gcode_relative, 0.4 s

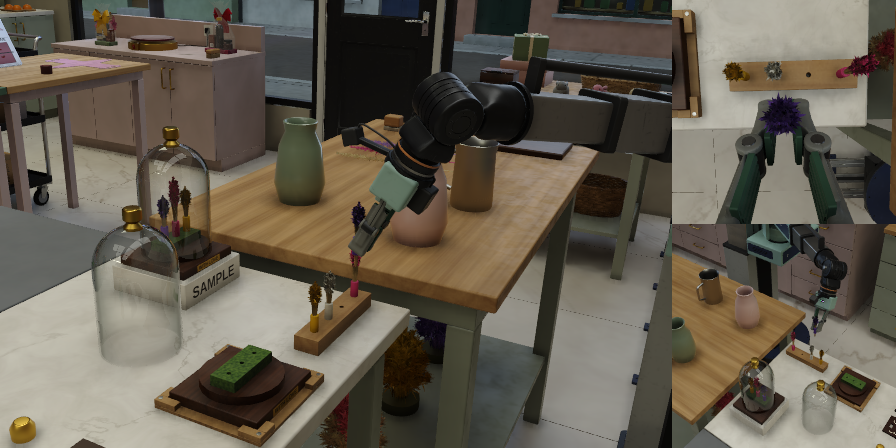R 609 -510 114, 1 -46 -89, -100 -2 0, 11. Base. Camera 1461 -123 490, -84 -42 -35, -46 89 3

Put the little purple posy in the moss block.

G91 G1 X93.1 Y6.3 Z1.9 A0.0 B0.0 C0.0 S6.7
